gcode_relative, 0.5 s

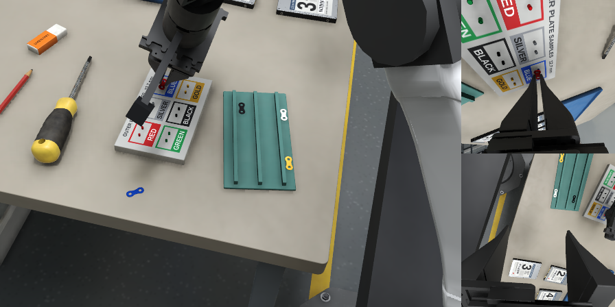R 242 -101 197, 9 21 -97, 93 33 16, 75. L 470 -18 31, 30 -42 -86, 95 8 29, 5. Camera 255 495 548, 14 -62 -77, -95 -29 6

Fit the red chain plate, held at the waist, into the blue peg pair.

T2 G91 G1 X0.4 Y-2.0 Z-3.6 A-0.5 B-0.1 C-0.3 S2.7
